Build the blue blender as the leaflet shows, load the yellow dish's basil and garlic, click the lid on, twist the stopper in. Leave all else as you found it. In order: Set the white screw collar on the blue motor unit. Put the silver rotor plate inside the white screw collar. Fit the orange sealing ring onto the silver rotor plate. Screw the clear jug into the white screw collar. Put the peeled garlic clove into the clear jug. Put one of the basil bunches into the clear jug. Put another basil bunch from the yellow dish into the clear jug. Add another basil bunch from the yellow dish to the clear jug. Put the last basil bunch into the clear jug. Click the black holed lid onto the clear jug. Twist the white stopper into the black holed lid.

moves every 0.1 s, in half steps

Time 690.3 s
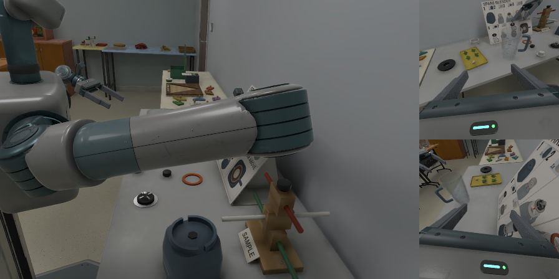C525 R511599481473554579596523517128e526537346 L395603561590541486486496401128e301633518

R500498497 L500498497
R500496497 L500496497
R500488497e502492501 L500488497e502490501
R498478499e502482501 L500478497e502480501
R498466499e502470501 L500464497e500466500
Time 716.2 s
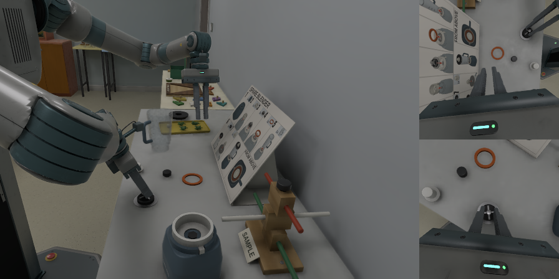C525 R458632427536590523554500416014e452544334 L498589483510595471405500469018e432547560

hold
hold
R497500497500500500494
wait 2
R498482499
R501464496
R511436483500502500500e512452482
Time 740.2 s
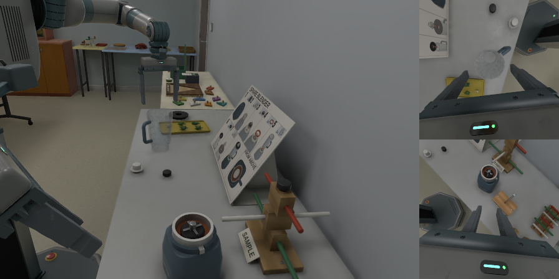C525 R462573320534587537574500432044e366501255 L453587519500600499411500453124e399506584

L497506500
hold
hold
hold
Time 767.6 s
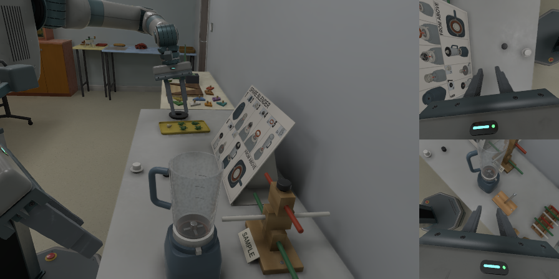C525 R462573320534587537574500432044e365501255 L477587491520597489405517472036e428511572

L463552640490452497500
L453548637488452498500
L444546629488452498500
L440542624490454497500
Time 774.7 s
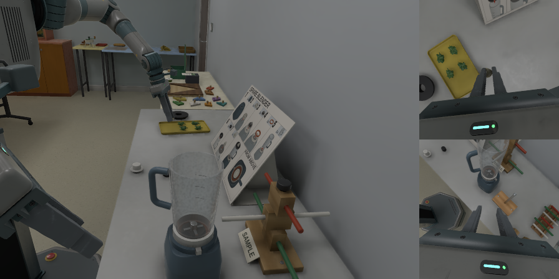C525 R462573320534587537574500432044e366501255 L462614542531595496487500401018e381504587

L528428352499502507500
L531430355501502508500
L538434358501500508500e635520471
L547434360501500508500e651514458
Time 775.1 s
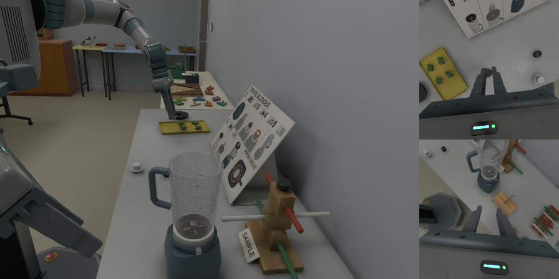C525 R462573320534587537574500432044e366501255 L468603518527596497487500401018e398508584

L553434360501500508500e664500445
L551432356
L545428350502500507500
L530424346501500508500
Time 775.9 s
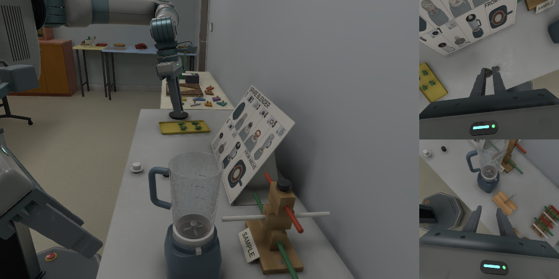C525 R462573320534587537574500432044e365501255 L477579470519598498487500401018e448504557

L508424354501502508500
L519428353501502508500e603454354
L524430354501500508500e590452354
L524434354499500507500e576452356
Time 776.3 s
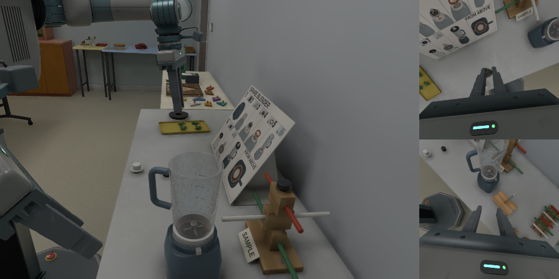C525 R462574320534587537574500432044e365501255 L481568446514599499487501401018e466497535

L524438357499500507500e565460354
L523444358499500507500
L525450358499500507500
L526456351499500507500
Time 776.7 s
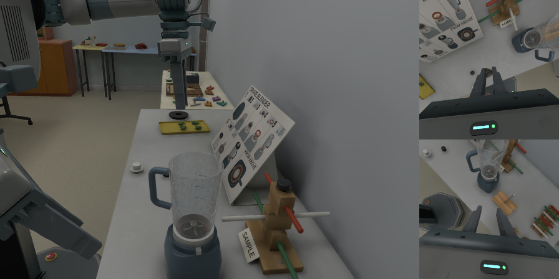C525 R462574320534587537574500432044e365501255 L485559423509600499487500401018e475490511

L529462341501500506500
L530470336501500506500
L530478333501500506500
L530486336499500507500
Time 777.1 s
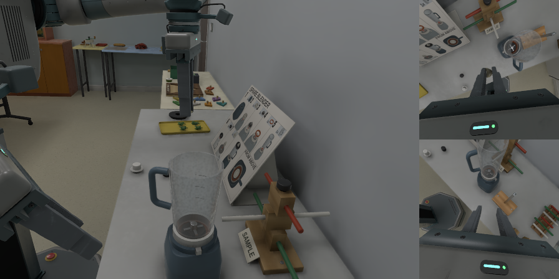C525 R462574319534587537574500432044e365501255 L490555396505600501487501401018e480488484

L529494341
L527508349498500506500
L526522364499500504500
L519544397
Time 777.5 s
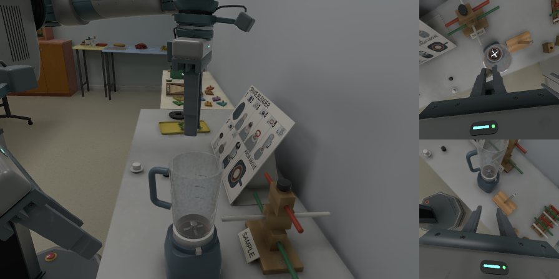C525 R462574319534587537574500432044e365501255 L495556371500600501487501401018e478490457

L514564432
L509586466
L504604488
L503614500498500499500
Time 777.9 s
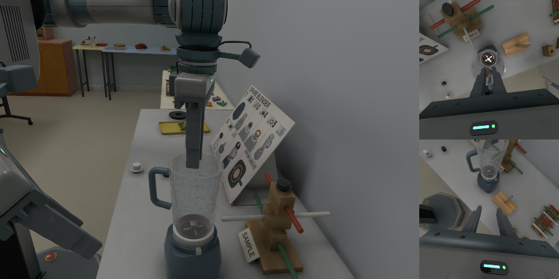C525 R462573320534587537574500432044e365501255 L496570365500600501487501401018e476498447

L500618503
L499618502
L496614502
L497594503
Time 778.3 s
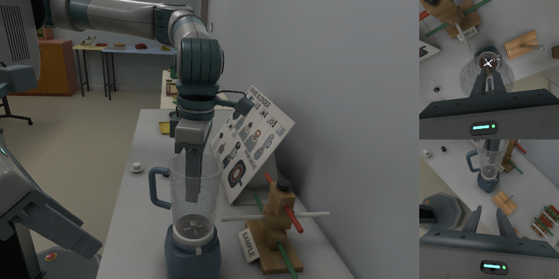C525 R462574319534587537574500432044e365501255 L496589364500600501487501401018e475509447

L497570503
L499540504
hold
hold
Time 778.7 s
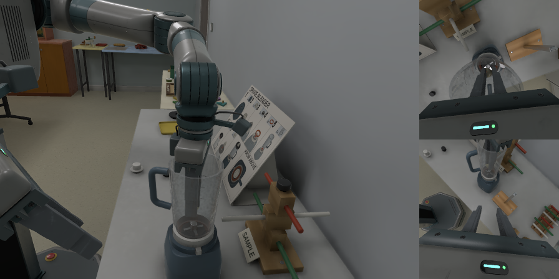C525 R462573320534587537574500432044e365501255 L496596365500600500487500401018e475515446

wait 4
L498498506
hold
hold
hold
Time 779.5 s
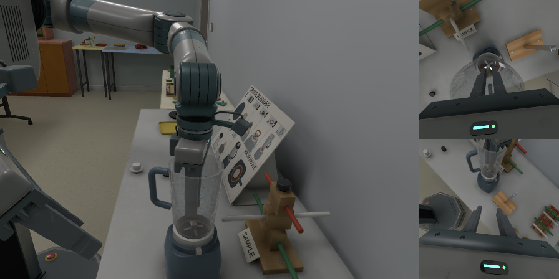C525 R462573320534587537574500432044e365501255 L496597365500600500487500401018e475515447

hold
L497498503500500500514
hold
hold
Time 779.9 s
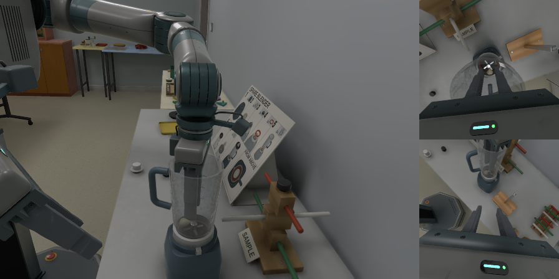C525 R462574320534587537574500432044e365501255 L496597365500600500487500401032e475515447

hold
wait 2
L499470502
L499440502
L499400502
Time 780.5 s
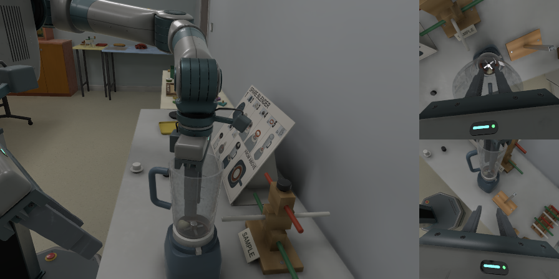C525 R462574320534587537574500432044e365501255 L496593365500600500487501401032e475513447

L497378503
L496362505
L496360507
L497370523
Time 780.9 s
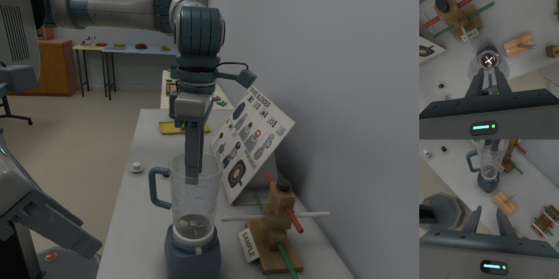C525 R462573320534587537574500432044e365501255 L496576365501600500487500401032e476501448

L496390546
L493424587
L490456626498502499500
L489480656
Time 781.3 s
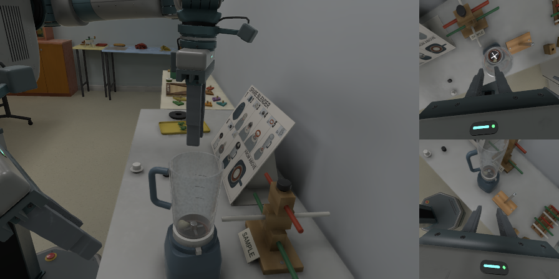C525 R462574319534587537574500432044e365501255 L496559376501600500487500401032e478492460

L487492670498502499513e514492663
L487502678e503494667
L486508679501500498500e492498669
L486516679
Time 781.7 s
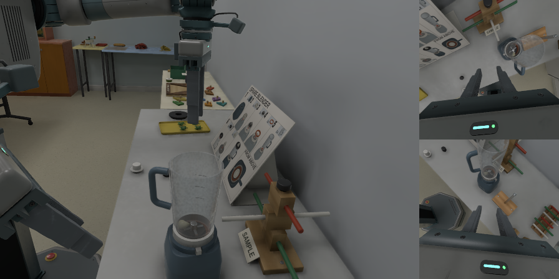C525 R462573320534587537574500432044e365501255 L494558403503600499486499401045e480491488

L486524679
L486532675500500500500
L487538670
L487542665501502498500
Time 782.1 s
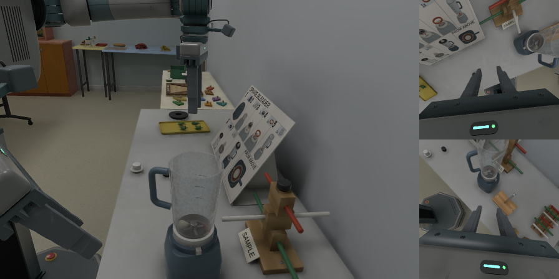C525 R462573320534587537574500432044e365501255 L493563431503600499486499401045e474494516

L487546662
L487552662e428528635
L488554663501500498500
L487558665
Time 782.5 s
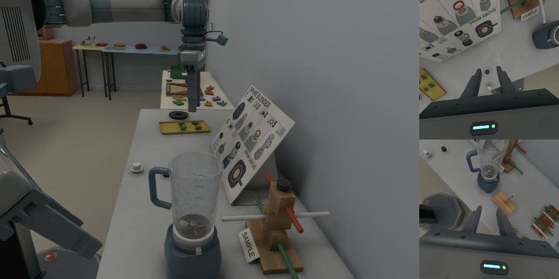C525 R462574320534587537574500432044e365501255 L491571457504600499485500401045e463499539

L488558666500500497500
L487560665
L488558666e389526608
L488558663e386520598
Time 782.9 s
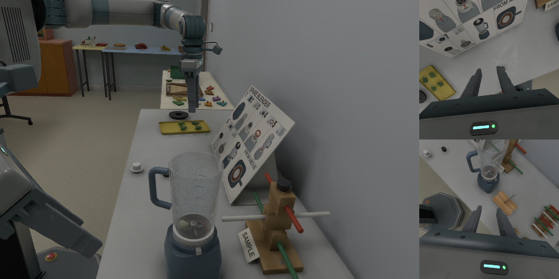C525 R462573320534587537574500432044e365501255 L490581484505600499485499401045e446505559

L488558663500502497500e385516587
L488560663e390514575
L487560665e392510566
L487558665
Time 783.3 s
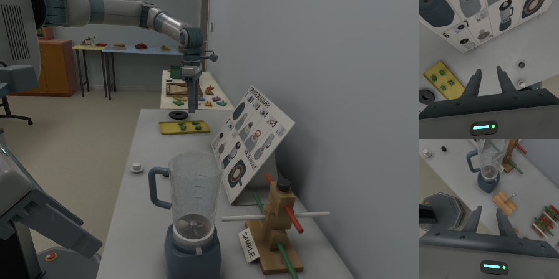C525 R462574320534587537574500432044e365501255 L488591510506600498484499401045e427507573

L488556663501500496500
L488558663
L488558663
L487558665
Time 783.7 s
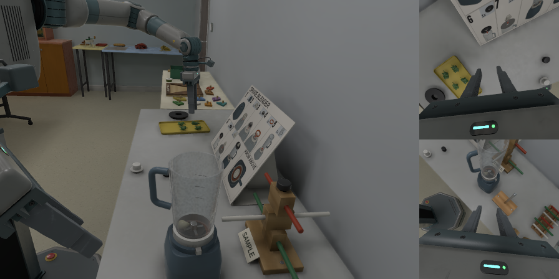C525 R462573320534587537574500432044e365501255 L487600536508600498484499401045e412508580

L487558665
L490556665501502496500
L490556665
L488556663
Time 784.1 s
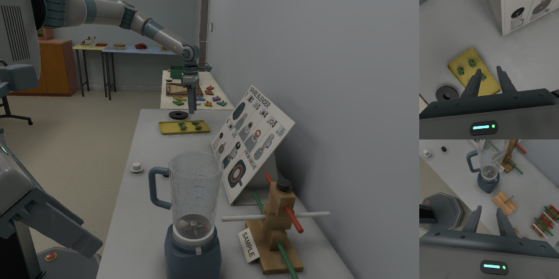C525 R462573320534587537574500432044e365501255 L485610563509600497484499401045e403508583

L487558662
L488560650503500497500
L491560632
L494552590
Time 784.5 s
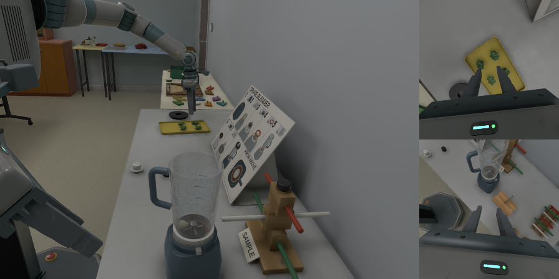C525 R462573320534587537574500432044e366501255 L483620588509600497483499401045e403510583

L496542549
L499526517501500498500
L497514503
L498504499
